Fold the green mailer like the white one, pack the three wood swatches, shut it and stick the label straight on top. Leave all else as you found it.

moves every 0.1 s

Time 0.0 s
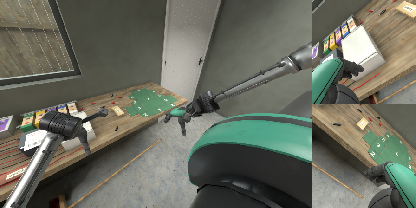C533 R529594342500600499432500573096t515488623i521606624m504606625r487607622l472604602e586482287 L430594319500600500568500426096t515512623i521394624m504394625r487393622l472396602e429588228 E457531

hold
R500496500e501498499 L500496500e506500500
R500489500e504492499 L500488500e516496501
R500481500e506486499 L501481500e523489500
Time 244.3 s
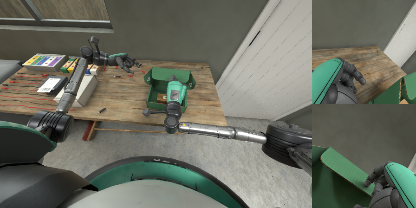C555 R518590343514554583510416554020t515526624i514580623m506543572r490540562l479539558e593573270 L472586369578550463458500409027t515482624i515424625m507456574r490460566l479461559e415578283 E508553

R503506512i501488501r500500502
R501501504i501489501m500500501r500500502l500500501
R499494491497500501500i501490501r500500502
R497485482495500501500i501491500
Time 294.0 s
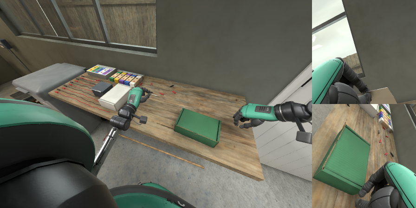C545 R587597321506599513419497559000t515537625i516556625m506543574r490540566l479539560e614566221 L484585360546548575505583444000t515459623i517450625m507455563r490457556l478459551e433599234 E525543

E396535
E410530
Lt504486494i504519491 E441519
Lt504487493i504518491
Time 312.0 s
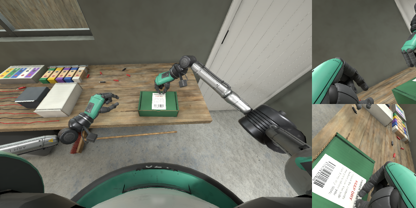C553 R507607352502600507400501509000t515537624i516556626m506544575r490541566l479539560e583570286 L453596328548560564489576436005t515468624i516438625m506457574r490460566l479461559e373539237 E501551

R511487500t500490500i499510499 L498496498t499512500i499488500
R518481500t500485500i499515499 L497495497t500517500i500483500
R521480500t500482500i499518500 L497495496i500487500
R525482500501501500500t501486500i500515500 L497494496i500493500
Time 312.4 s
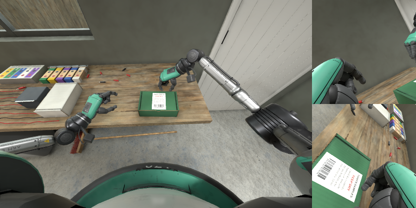C553 R514600353502600508400501509023t515520624i515574625m506544575r490541566l479539560e587568285 L452594327548560564489576436030t515484624i515422625m506457574r490460566l479461559e373536238 E501551

R528485500502502500500 L496493496
R530488499502503501500t500496500i500503500 L496494496
R530490498502503501500 L496494495
R531492498502503501500 L497494495
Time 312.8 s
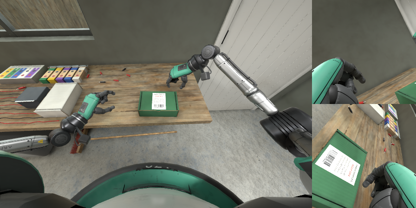C553 R526595352501599511401500513032t515514624i515579625m506544575r490541566l479539560e596566281 L450592325548560564489576436032t515486624i515421625m506457574r490460566l479461559e373529239 E501551

R531491499502503500500 L496493496
R531491499502503501500e521492487 L496494497
R529492499502503501500 L496494497
R524493499502503500500 L497495497
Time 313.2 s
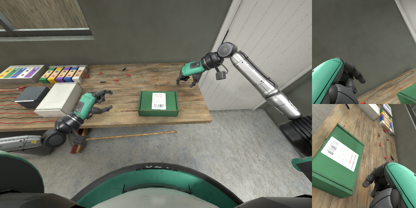C553 R538592352500599514402498517032t515514624i515579625m506544575r490541566l479539560e604564275 L448589323548560563489576436032t515486624i515421625m506457574r490460566l479461559e373523240 E501551

R518495499501502500500 L498496497
R510497499 L498498498
hold
hold
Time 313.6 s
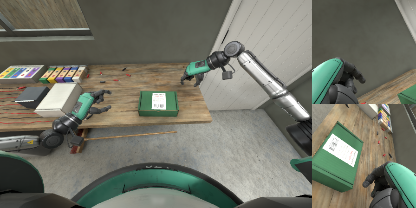C553 R542591352500599514402497518032t515514624i515579625m506544575r490541566l479539560e607563273 L448588323548560563489576436032t515486624i515421625m506457574r490460566l479461559e373520241 E501551

hold
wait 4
L500499500
hold
hold
